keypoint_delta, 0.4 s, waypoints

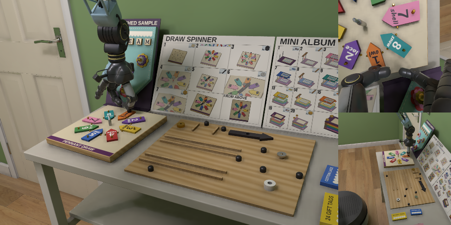R -211 451 1120, -4 100 5, -67 -7 74, 18, tips 0 -21 157, 30 124 158, 0 20 160, -30 123 159. Camera 495, -3 40 92, 100 8 0

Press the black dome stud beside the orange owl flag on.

R500524499501500498495499504t500498502i500500499m500500500r500502498
